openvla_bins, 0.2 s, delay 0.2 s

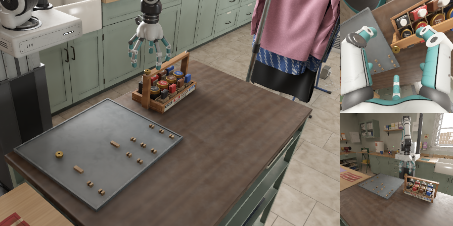R -84 -215 1297, -9 82 56, 92 28 -27, 135, tips 0 -76 147, 72 -23 147, 44 61 147, -44 61 147, -72 -23 147. Base. Camera 1683, 9 -82 -57

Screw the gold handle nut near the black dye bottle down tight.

128 125 126 135 67 85 170 128 132 128 123 130 128 125 123 128 132 123 128 133 130 128 128 128 128
